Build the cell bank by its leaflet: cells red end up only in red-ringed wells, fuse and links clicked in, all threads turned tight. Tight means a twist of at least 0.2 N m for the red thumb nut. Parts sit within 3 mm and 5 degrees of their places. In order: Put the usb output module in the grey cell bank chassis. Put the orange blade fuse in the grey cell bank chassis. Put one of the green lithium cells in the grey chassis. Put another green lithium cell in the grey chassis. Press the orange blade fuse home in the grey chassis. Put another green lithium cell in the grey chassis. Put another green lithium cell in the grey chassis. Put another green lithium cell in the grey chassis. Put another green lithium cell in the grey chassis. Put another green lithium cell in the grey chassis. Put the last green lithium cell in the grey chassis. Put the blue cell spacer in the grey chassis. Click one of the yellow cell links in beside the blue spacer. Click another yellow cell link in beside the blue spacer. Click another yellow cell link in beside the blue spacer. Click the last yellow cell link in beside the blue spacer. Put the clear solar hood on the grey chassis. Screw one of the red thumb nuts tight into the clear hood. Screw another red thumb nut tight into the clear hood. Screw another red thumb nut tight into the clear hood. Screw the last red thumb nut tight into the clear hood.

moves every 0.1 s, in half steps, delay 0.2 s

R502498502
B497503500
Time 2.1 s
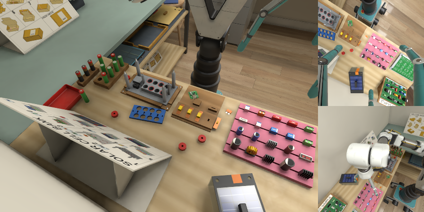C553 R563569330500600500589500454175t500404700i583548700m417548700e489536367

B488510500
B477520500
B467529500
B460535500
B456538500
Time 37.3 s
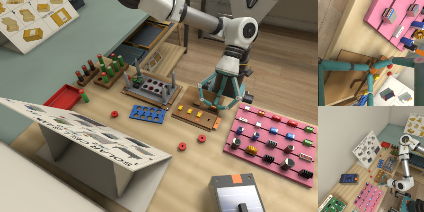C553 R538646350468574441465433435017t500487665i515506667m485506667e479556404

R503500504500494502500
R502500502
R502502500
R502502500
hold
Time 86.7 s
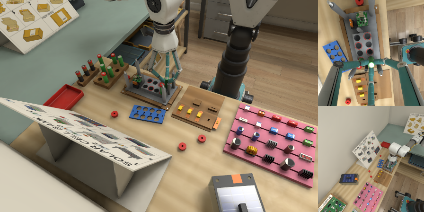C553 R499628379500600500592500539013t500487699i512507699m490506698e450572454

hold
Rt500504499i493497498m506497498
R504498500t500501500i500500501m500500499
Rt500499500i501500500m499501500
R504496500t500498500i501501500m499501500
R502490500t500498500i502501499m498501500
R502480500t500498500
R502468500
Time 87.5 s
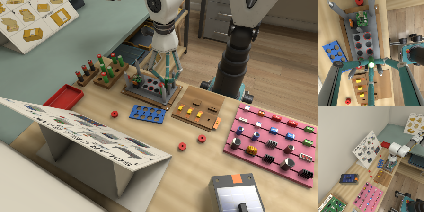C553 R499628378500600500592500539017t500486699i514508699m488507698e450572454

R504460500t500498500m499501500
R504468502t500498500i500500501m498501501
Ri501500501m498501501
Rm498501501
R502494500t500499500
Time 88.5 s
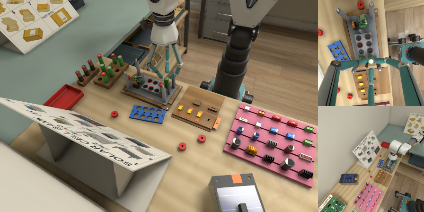C553 R499622379500600500592500539024t500481699i516509699m484509699e450569453

R397466521497486494500t500502500i496497499m504498499
R372476526495482493500t500506498i491495497m509495497e488490595
R364490527495482493500t500501500i498499499m502499499e493494592
R382520524495484495500t500499501i503502501m497502501
R413550519
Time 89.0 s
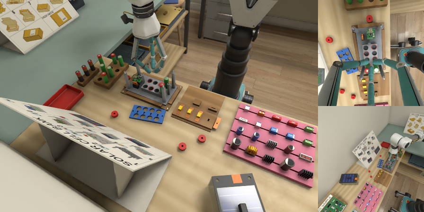C553 R484616381503600498589498545010t500487699i509505698m491505698e448567465

R448568512498494500500
R477566505
R494546503
hold
R502508502
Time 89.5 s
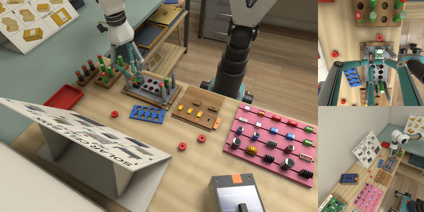C553 R467625384507600497585496552015t500486700i512507699m488507699e448569476

hold
hold
hold
R502502500502490502500t500505500i496498500m504498500
R504504500503480506500
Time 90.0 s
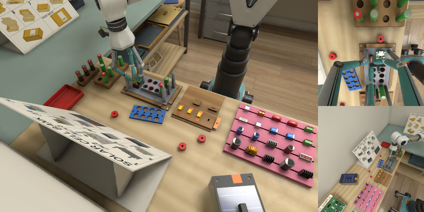C553 R466628384506600496585497552015t500486699i512507699m488507699e448570477

R504506500505474509500t500505500i496498500m504498500
R506506499505472511500t500505500i496497500m504497500
R506506499505470511500t500505500i496498500m504497500
R506506499505470511500t500505500i496497500m504497500
R504508499503478508500t500502499i498499499m502499499
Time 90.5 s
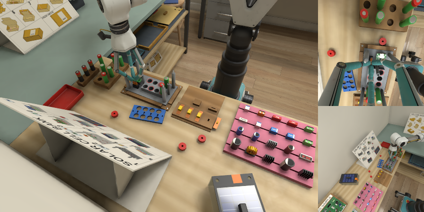C553 R466630385503600499579499562004t500492700i507504699m493504699e448571474

R504510500t500506497i494496497m506496497
R502510502t500506497i493496497m507496497
R504508500
Rt500505499i494496498m506496498
hold
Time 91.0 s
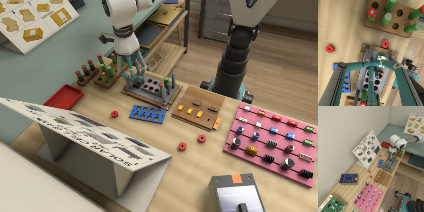C553 R466632384497600501569501572000t500495699i505503699m495503699e448572472

hold
hold
R502502500
R504504500
R504508500
R504510500
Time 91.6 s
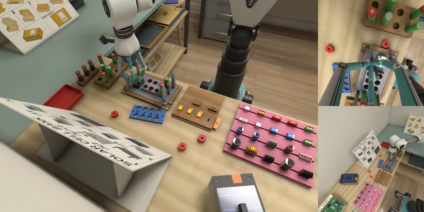C553 R466633384497600501569501572000t500495700i505503700m495503699e448572472

R504512500m505497499
R504514500502500500500t500505498
R504516500m504498499
R502516500
hold
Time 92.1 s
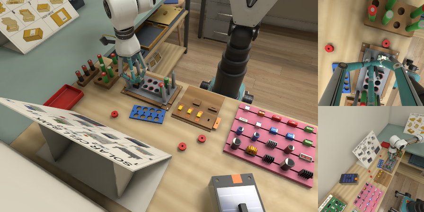C553 R467633384497600501569501572000t500495700i505503699m496503699e448573472

hold
R502510502
R502504502
R502498502t500504498
R502492502
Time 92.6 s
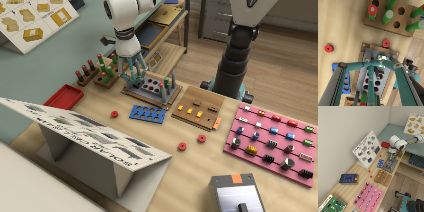C553 R467634384497600501569501572000t500495700i505503699m495503698e448573472

R504484502
R504476500
R506468501e498484500
R506468499
R506470499
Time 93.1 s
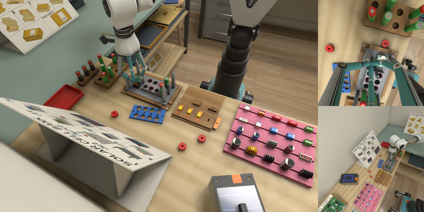C553 R467632384497600502569501572000t500495699i505503700m495503699e448573472

R504474499
R504482500
hold
hold
hold
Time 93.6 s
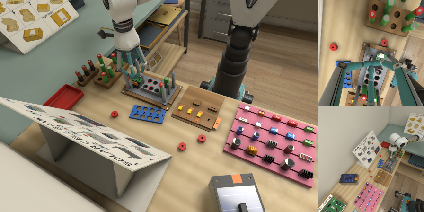C553 R467627384497600502569501572000t500495699i505503700m495503699e448570471

hold
R502470500t500503499i496497498m504498499
R498442504500502500500t500495500i503501499m497502500
R471420521498518500500t500486500i511506500m489506500
R440418541498536498500t500484500i513507500m487508500
R406434561498552498500i510506501
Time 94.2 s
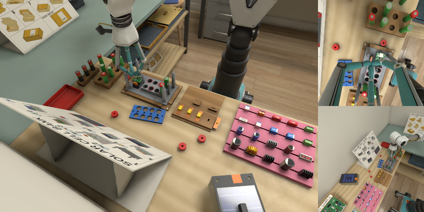C553 R467622384497600501570501572002t500492699i506503699m494504699e448569470

R386460574498560498500t500496500
R382498576498560498500
R392528571498554498500t500501500m500499500
R425552549498538500500
R460562527
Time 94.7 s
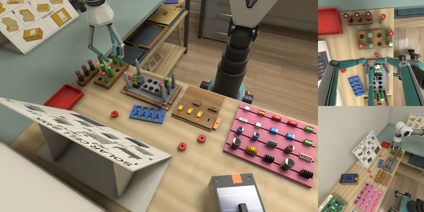C553 R447613396500600500591500542030t500478699i518510700m482511699e448565483

R489548511
hold
hold
R502500500500500500500
R502498500
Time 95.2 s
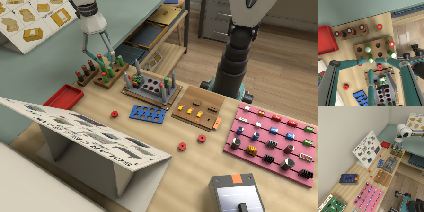C553 R440623401500600500595500531029t500479699i518510700m482510699e449567491

hold
hold
R504516500
R504534500
R504542500
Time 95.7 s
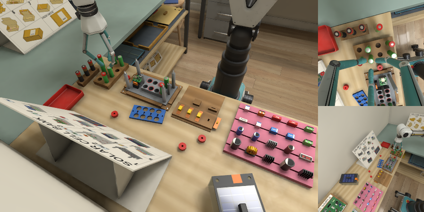C553 R440623401500600500595500531029t500479699i518510700m482510699e449567491

R504536500
R504522500
hold
hold
hold
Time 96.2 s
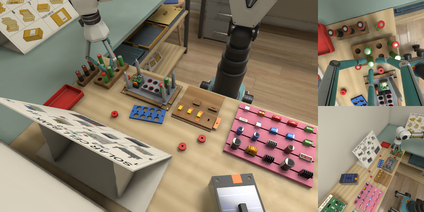C553 R440630401500600500595500531029t500479699i518510700m482510699e449569492

hold
Rt500502500i497498500m502499500
Rt500504500i495497500m504498500
Rt500504500
Rt500504500i496498500m504498500
Rt500504500m504498500
Rt500502499i495497498m504498499
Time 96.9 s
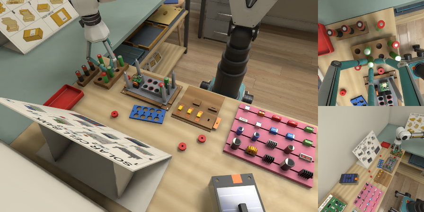C553 R440630401500600500595500531021t500482699i514508700m485509699e449569492

Rt500506498i490494496m509495497
Rt500507498i489494496
R502494500t500507498i491495497
R502486500i491495497m508495497
R504472500m509495497e500488502
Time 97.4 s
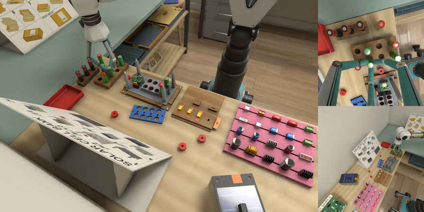C553 R440630401500600500595500531014t500486699i511506699m488507699e449569492

R506448499500502500500i490494496
R515424496500506500500t500507498m509494496
R539402481500518500500m510494496
R569392466500532500500
R599400448502542500500i489494496
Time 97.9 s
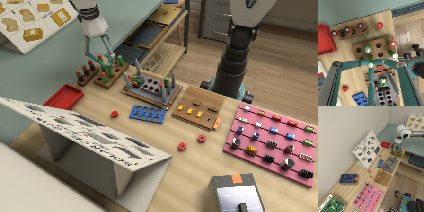C553 R440624401500600500595500530014t500486699i511506699m488507699e449567491

R621416436502546500500t500508497
R634438430502548500500i488493495m511493495e496480405
R640456427500550500500t500509497m512493495e502464404
R644472425500550500500e506462404
R644490425500548500500e512458401
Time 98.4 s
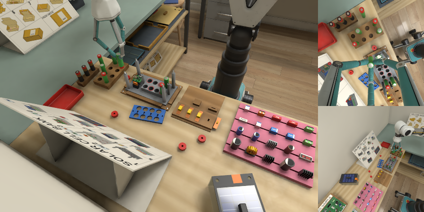C553 R459606390500600500600500504014t500486698i511506699m488507699e448563476

R627526435500540498500e512474419
R601558450500528498500e509498441
R564578470e504518470
R534578486498508500500
R515556496
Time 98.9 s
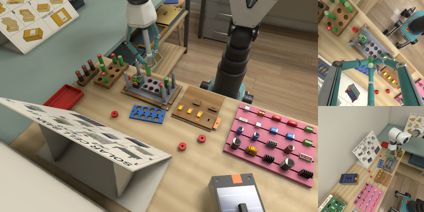C553 R485607376499600501596501474013t500486698i511506699m489507699e450556457

hold
hold
hold
hold
R504516500
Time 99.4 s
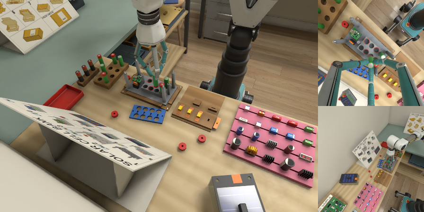C553 R489618374500600500595500470013t500486698i511506699m489507699e450560456

R504534499
R504542499
R504540500
R502534500
R504532502
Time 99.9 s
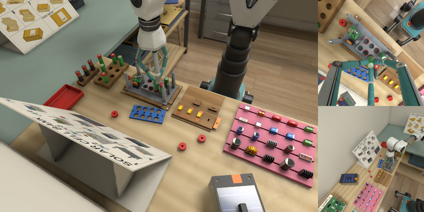C553 R489623374500600500596500470013t500486698i511506699m489507699e450562456

R502522500
hold
hold
Rm511492495
hold
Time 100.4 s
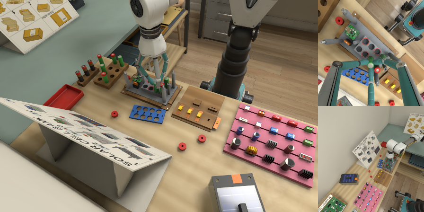C553 R489628374500600500596500470013t500486698i511506699m489507699e449565456

hold
Rt500504499i494496498m506496498
Rt500501500i500500501m500501500
Rt500499500i501501500m499501500
R504496500t500498500i501501500m499501500
R504484500t500498500i502501499m498501500
R500468504t500497500m498501500
R484446516500502500500i503501500m497501500
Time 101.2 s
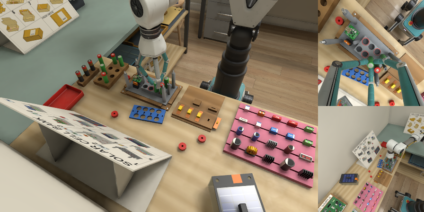C553 R489628374500600500596500470017t500484699i512507699m487508699e449565456

R460434533500504500500t500498500i504502500m497501500
R426440559500510500500m497501500
R397456582500516500500t500498501i503502501e490484614
R377474598500520500500m499501501
R368484604500522500500
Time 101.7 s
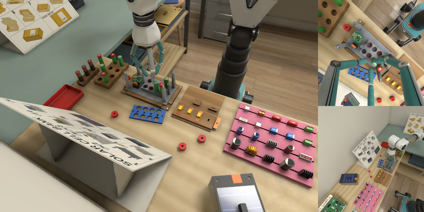C553 R483619378500600500595500468025t500481699i517509699m483509699e448562462

R368492608502522500500
R366498606502524500500
R366502606502524500500
R366508606502524502500
R370514605500522502500
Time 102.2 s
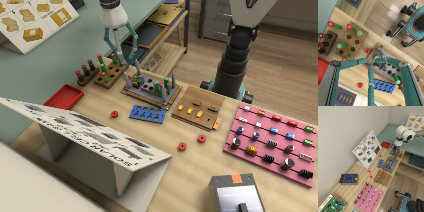C553 R457616398501600500589499455029t500479700i518510700m482510700e449562488

R376522601500522502500
R397530584500516502500
R424536563502512502500
R455528537
hold
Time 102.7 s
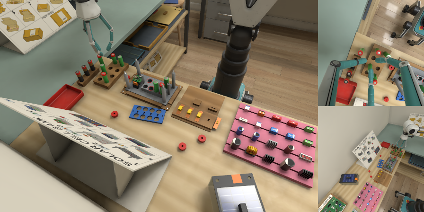C553 R431620419501600499581499442029t500479700i518510700m482510700e453563507

R495504507
hold
hold
hold
R502516500
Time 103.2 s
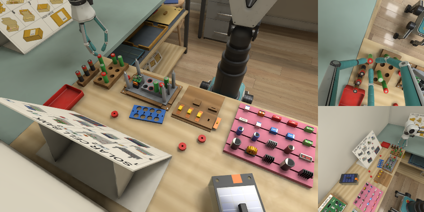C553 R425624423500600500580500439029t500479700i518510700m482510700e454564510

R500534500
R500542500
R500536500
R502520500
R502508500
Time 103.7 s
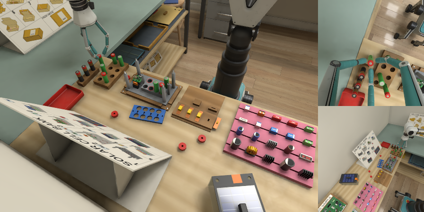C553 R425629423500600501580500439029t500479700i518510700m482510700e454564510

hold
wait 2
Rt500503500i497498500m503498500
Rt500505500i495497500m505497500
Rt500505500i495497500m505497500
Rt500501499i498499499m502499499
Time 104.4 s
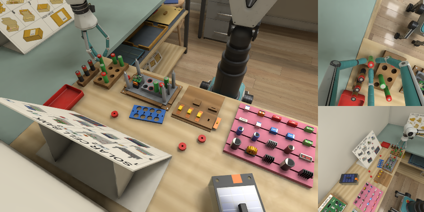C553 R425631423500600500580500439028t500480700i518510700m483510700e454564510

Rt500506498i493496497m507496497
Rt500502500i498499500m501499500
Rt500503500i496498499m504498499
Rt500506498i491495497m509495497
Rt500510496i486492494m514492494
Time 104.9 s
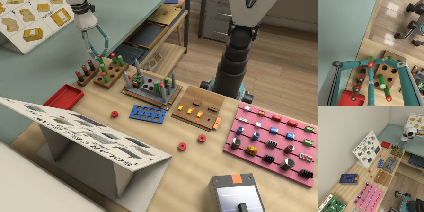C553 R424631423500600500580500439016t500485699i512507699m488507699e454564510

R504488500
R504476500
R508452497500498500500m512492495
R517432492500494500500
R539412477500488500500
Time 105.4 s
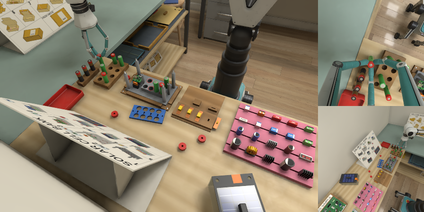C553 R425630423500600500580500439013t500486698i511506699m489507699e454564510

R565400462500482500500
R591404447500476500500
R609414437500474500500e481484443
R620430430500472500500e480478433
R628444425500472500500
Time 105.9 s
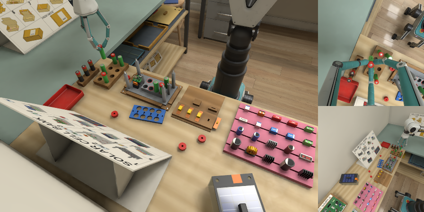C553 R433614418500600500585500447013t500486698i511506699m489506699e453563505

R632458424500472500500
R635470422500472498500
R637480422500472498500
R637490420500472498500
R637502420500472498500
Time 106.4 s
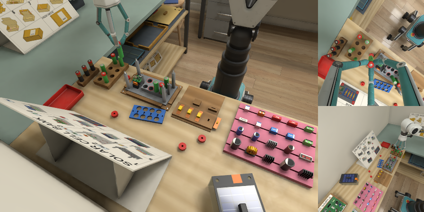C553 R458604403499600500593501464013t500486698i511506699m489506699e449559490

R635516422500472498500e501494393
R624540431500476498500e506500402
R606560441500482500500
R571572463498488500500
R539572481
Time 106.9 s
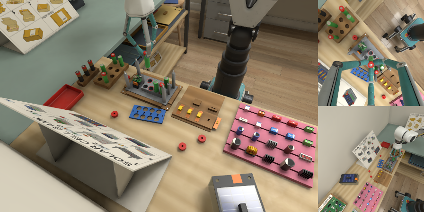C553 R484605387500600501598500482013t500486698i511506699m489506699e448556467

R515550494
R506526501
hold
hold
hold
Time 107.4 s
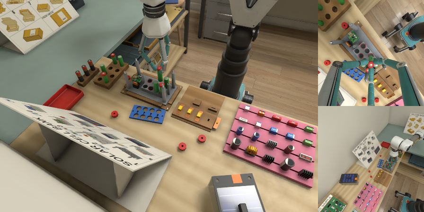C553 R493617382500600500599500488013t500486698i511506699m489506699e449560460

hold
R504514500
R504530502
R504540502
R502538502
R504536502
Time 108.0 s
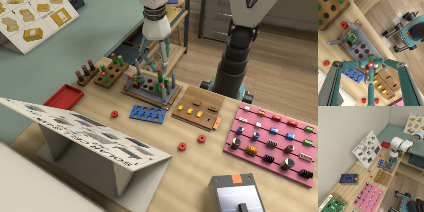C553 R493620382500600500599500488013t500486698i511506699m489506699e449562461

R504532500
R504522500
hold
hold
hold
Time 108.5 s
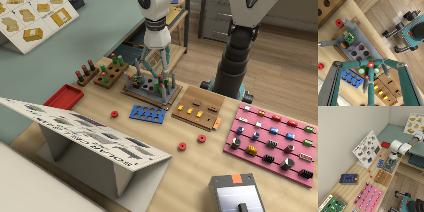C553 R493627382500600500599500488013t500486698i511506699m489506699e449565461

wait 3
R502500500
hold
hold
R502498502t500506498i491494497m509494497
Rt500502499i497498499m503498499
Rt500499500i501500500m499500500
R502496500t500499500i501501500m499501500
R502486500t500498500i502501500m498501500
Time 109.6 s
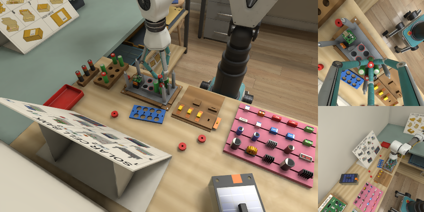C553 R493628382500600500599500488014t500486698i511506699m489506699e449565461

R500472500t500498500i502501500m498501500
R481452504500506500500t500497500i503502500m497501500
R454438510500514500500i503502500m496502500
R415440518500530500500t500498500i503502500e496474552
R382450524500544500500t500498501
R362464527500554500500
